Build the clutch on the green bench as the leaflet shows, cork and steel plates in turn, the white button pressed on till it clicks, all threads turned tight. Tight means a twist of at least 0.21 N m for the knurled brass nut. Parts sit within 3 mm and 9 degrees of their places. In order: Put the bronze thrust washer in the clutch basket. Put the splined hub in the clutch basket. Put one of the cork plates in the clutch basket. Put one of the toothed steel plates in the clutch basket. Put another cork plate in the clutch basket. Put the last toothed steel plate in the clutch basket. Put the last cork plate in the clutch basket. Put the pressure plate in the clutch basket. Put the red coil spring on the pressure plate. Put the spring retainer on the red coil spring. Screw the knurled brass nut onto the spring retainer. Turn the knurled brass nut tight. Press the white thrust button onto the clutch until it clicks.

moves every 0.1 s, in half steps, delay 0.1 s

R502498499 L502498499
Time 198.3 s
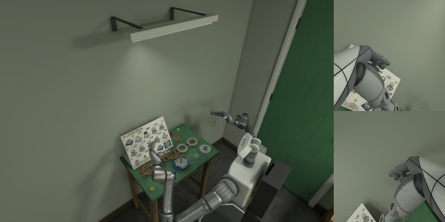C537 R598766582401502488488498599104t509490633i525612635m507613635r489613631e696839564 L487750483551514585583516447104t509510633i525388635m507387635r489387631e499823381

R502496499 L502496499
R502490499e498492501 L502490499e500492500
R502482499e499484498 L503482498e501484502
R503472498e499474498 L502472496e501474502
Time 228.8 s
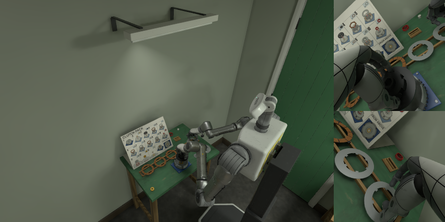C537 R554828574498600502412497547021t515525623i517576624m507547580r489543571e665773565 L526808513498600501561502421056t513486634i526414635m507413635r489453560e555798415

Lt501467493
Lt501467493
R501498497 L501496497t500467493
L500498496t500467493
Lt500467493
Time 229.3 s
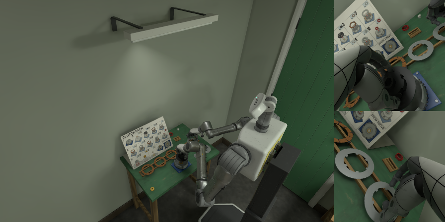C537 R553828574498600502412497547021t515525623i517576624m507547580r489543571e665773565 L525808513498600501561502421056t513486634i526414635m507413635r489453560e555798415

Lt500467493
R501498497 Lt500467493
Lt500467493
L499502498t500467493
L496516498t500467493
L495528499500498500500t500467493
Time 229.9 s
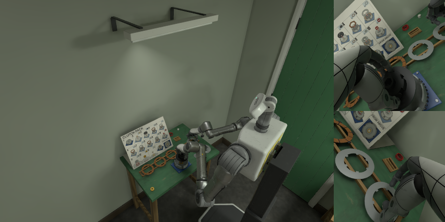C537 R553828574498600502412497547021t515525623i517576624m507547580r489543571e665773565 L525809513498600501561502421056t513486634i526414635m507413635r489453560e555798415

L496538498t500467493
L501542497t500467493
L502544496t500467493
L502542499t500467493
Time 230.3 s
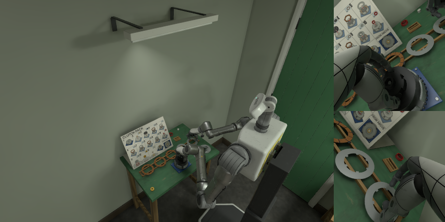C537 R553828574498600502412497547021t515525623i517576624m507547580r489543571e665773565 L524817513499600501562501421056t513486634i526414635m507413635r489453560e557798412

L501540497t500467493
L502528499t499483498i499509500m500508499
L502512499t500499500i500500501m500501500
Lt500501500i500499500m500499500
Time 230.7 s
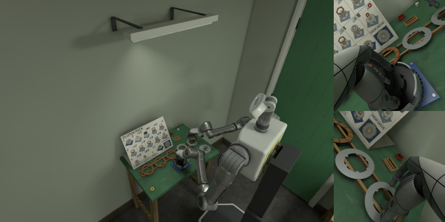C537 R553828574498600502412497547021t515525623i517576624m507547580r489543571e665773565 L524826513498600501562502421057t512486634i526414635m507413635r489453560e559799410

L501498497
Lt500499500i500499499m500499500
Lt500500499i500499500m500499500
Lt499504500i500495500m500494500
Lt499505500m500492500r500502505
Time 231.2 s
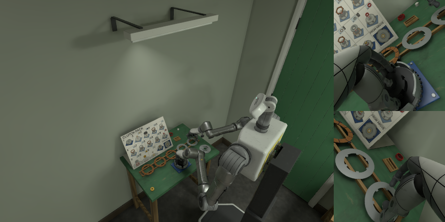C537 R553828574498600502412497547021t515525623i517576624m507547580r489543571e665773565 L524826513498600501562502421061t512489634i526412635m507412635r489453560e559799409

Lt500502500i500498500m500492500r500503507
Lt500499500m500492500r500503507
Lt500498500m500492500r500501505
Lr500500504
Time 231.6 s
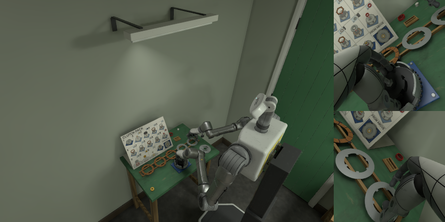C537 R553828573498600502412497547021t515525623i517576624m507547580r489543571e665773565 L524826513498600501562502421067t512492634i526408635m507409635r489456566e559799409

Lm500492500
hold
Lm500491500
L499490498
L499468498
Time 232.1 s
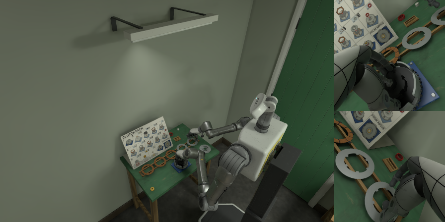C537 R553828574498600502412497547021t515525623i517576624m507547580r489543571e665773565 L524826513498600501562502421066t512491634i526408635m507408635r489456571e559799409

L498440501499500498500m500493501
L498414501m500501500e470492532
L489416516500492500500t499505500i500495500m500501500e449486547
L471440544498480501500t499508500i500491500m500498500e433476571
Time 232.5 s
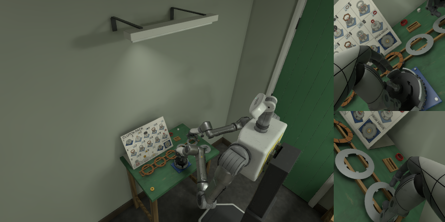C537 R553828574498600502412497547021t515525623i517576624m507547580r489543571e665773565 L524815513499600501562502421070t512490634i526408635m507400635r489456571e557798413

L452470571497470502500t498511500i500489500m500493500e425468588
L443490584496466505500t498511500i500489500m500491500e428460593
L444510581498466504500t498510499i499491500m500490500e440458586
L448528576498466504500t499507499i500492499m500493500e448456576
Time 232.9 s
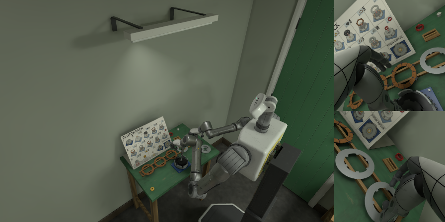C537 R553828574498600502412497547021t515525623i517576624m507547580r489543571e665773565 L515807526497600499575501434092t510503634i526395636m507394635r489456571e543792429

L459552560499472503500e466466556
L475576536500484504500e473478526
L489582513t500501500e485494502
L496568500503498501500e499502494
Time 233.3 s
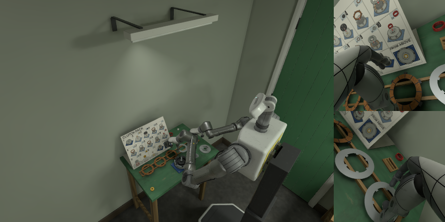C537 R553828574498600502412497547021t515525623i517576624m507547580r489543571e665773565 L507818539496600496586502450104t509510633i526387635m507388635r489456571e535785441

L500544496
hold
hold
hold
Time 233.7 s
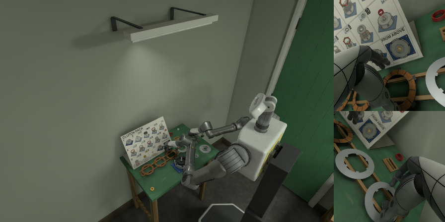C537 R553828574498600502412497547021t515525623i517576624m507547580r489543571e665773565 L506828539495600496587502451104t509510633i526387635m507388635r489456571e535786440

L501516497501500502500
L500530496
L501536495
L500530496501500502500
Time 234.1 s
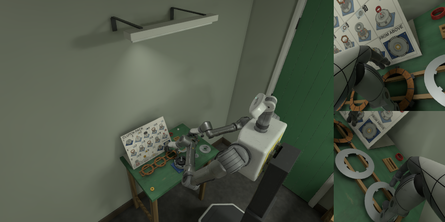C537 R553828574498600502412497547021t515525623i517576624m507547580r489543571e665773565 L506831539495600497587503451104t509510633i526387635m507388635r489456571e536786439

L500522496
L501512497
hold
hold
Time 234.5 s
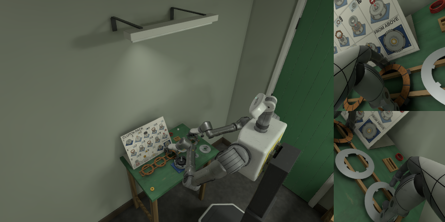C537 R553828574498600502412497547021t515525623i517576624m507547580r489543571e665773565 L506836539494600497587504451104t509510633i526387635m507388635r489456571e537787439

Lt500498501i500504501m500502500
Lt501495501i500508501m500505500
Lm500505500
Lt500499500i499500500m500501500
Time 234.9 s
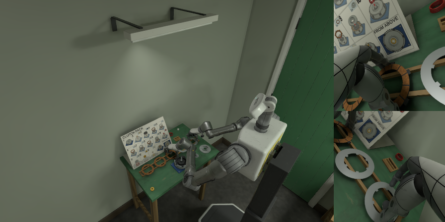C537 R553828574498600502412497547021t515525623i517576624m507547580r489543571e665773565 L506836539494600497587504451100t509508633i526393636m507390635r489456571e537787439

Lt500494501i499500500m500501500
Lt500489502i499503501m500503500r500500497
L499494498t500490502i500505501m500504500
L501476497t500491501i500506501m500506500r500500497
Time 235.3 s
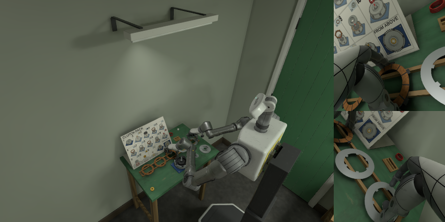C537 R553828574498600502412497547021t515525623i517576624m507547580r489543571e665773565 L506836539494600497587504451099t509506634i525392635m507390635r489456569e537787439

L501450497t500491501r500500497
L503422493t499491502m500506501r500500497e480488505
R501498497 L507404489500502500500t499491502r500500497e476486503
L522404470500510500500t499490502m500505501r500499497e479494485
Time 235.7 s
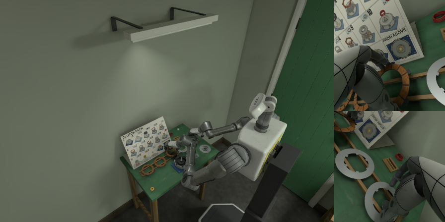C537 R553828574498600502412497547021t515525623i517576624m507547580r489543571e665773565 L506824538494600498587504451098t509507634i526393635m507391635r489456566e535786439

L537418449500518500500t500490502i500504501r500499497e484502463
L555448429497526499500t499490502r500499497e489510436
L564476416497530499500t499490501r500499498e495512419
L565494411497532499500t499490501r500499498e500514408
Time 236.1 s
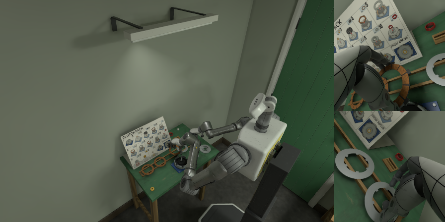C537 R553828574498600502412497547021t515525623i517576624m507547580r489543571e665773565 L515810528493600499579505439098t509506634i526393635m507391636r489455562e532787430

L560504419499530498500t499491501r500498499e502510412
L541526444499520498500t499491502e506506433
L522548470499510498500t499491502e509504457
L509554488t499490502
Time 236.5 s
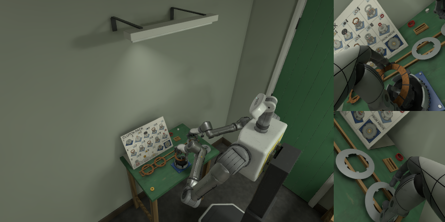C537 R553828573498600502412497547021t515525623i517576624m507547580r489543571e665773565 L524812515493600500568505427098t509506634i526393636m507391636r489453560e533789412

L504548495t499490501
L502526499t499490501
Lt499491501
L502500496t499491502
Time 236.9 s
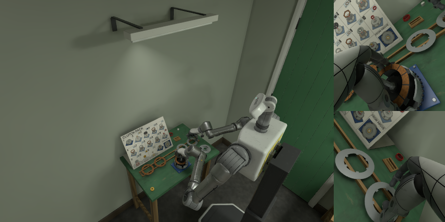C537 R553828574498600502412497547021t515525623i517576624m507547580r489543571e665773565 L525821513494600499567504425098t509506634i526393636m507391636r489453560e535790409

Lt499491502
Lt499490502
L503504501498502504500t499490501
L503508501496504505500t499493501i499503501m500504500
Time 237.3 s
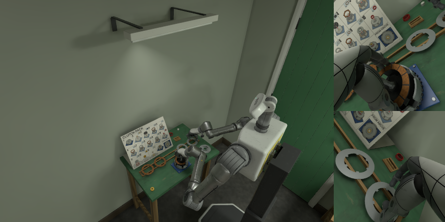C537 R553828573498600502412497547021t515525623i517576624m507547580r489543571e665773565 L525822513493600499567504425098t509506634i526393636m507391636r489453560e535790408

L503506501498502504500t500498500i500501500m500501500
Lt500501500i501500500m500499500
Li500499500
Lt500501500m500499500
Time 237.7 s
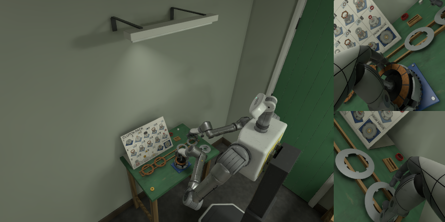C537 R553828574498600502412497547021t515525623i517576624m507547580r489543571e665773565 L526823514491600498565504425101t509508633i527392635m507390635r489453560e535790409

Li500499500m500499500
Lt500502500i500498500m500498500
Lt500502500i500498500
hold
